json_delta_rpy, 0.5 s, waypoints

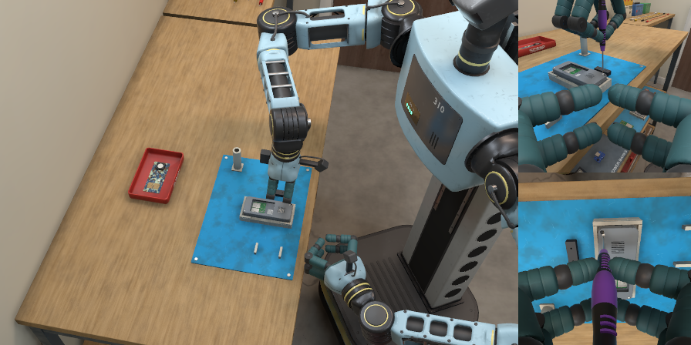R 415 -39 82, 2 -1 -100, 50 86 0, 3, tips 18 -10 107, 19 9 108, -19 5 109, -19 -4 109. L 379 108 76, 11 -99 -12, -99 -11 0, 3, tips 19 10 109, 19 -10 109, -19 -10 109, -19 10 109. Base. Camera 707 680 1135, -19 -59 -79, -95 31 0

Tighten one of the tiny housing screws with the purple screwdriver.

{"right": {"position": {"x": -4.4, "y": -0.7, "z": -2.0}, "grip": 0.00, "thumb": {"thumb_x": -0.5, "thumb_y": 10.1, "thumb_z": -7.7}, "index": {"index_x": 8.0, "index_y": -15.0, "index_z": -14.0}, "middle": {"middle_x": 0.0, "middle_y": -18.0, "middle_z": -16.5}, "ring": {"ring_x": 0.0, "ring_y": 18.1, "ring_z": -17.3}}, "left": {"position": {"x": -0.9, "y": -0.7, "z": 0.6}, "thumb": {"thumb_x": 0.0, "thumb_y": -0.3, "thumb_z": -0.5}, "index": {"index_x": 0.0, "index_y": -0.1, "index_z": 0.1}, "middle": {"middle_x": 0.0, "middle_y": -0.1, "middle_z": -0.3}, "ring": {"ring_x": 0.0, "ring_y": -0.6, "ring_z": -0.2}}}
